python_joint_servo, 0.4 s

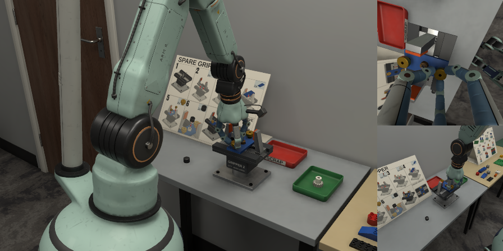R joints -17 16 128 -7 20 -159, 382 124 926, 16 5 -99, -99 -3 -16, 23, tips 0 -20 147, 18 8 146, -17 9 146. Torso joints 280. Base. Camera -366 -781 1562, 48 75 -44, 83 -55 -3
arm.servo_j([-0.304, 0.272, 2.229, -0.116, 0.349, -2.776])
arm.gripper.move(0.023)
arm.move_thumb(0.000, -0.020, 0.147)
arm.move_index(0.018, 0.008, 0.146)
arm.move_middle(-0.017, 0.009, 0.146)
torso.move(0.280)
base.move(0.000, 0.000, 0.000)

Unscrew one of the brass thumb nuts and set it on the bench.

arm.servo_j([-0.307, 0.260, 2.229, -0.121, 0.358, -1.852])
arm.gripper.move(0.031)
arm.move_thumb(0.000, -0.024, 0.147)
arm.move_index(0.019, 0.010, 0.146)
arm.move_middle(-0.020, 0.011, 0.146)
